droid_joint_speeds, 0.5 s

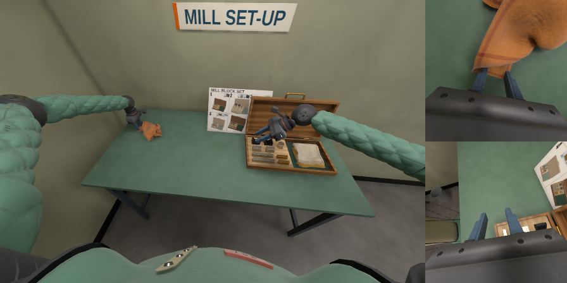R joints 53 65 -63 122 100 -55 -40, 639 -190 1087, 6 70 -71, 100 -9 0, 40. L joints 85 48 -118 58 104 -61 -86, 910 596 877, 0 0 -100, -100 7 0, 37. Torso joints 827. Base. Head 3 47. Camera 144 5 1585, 67 4 -74, 5 -100 0

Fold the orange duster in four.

[0.00, 0.00, 0.00, 0.00, 0.00, 0.00, 0.00, 0.64, -0.02, -0.01, 0.01, -0.02, 0.00, 0.01, -0.01, 0.69, 0.000, 0.000, 0.000, 0.000, 0.00, 0.00]
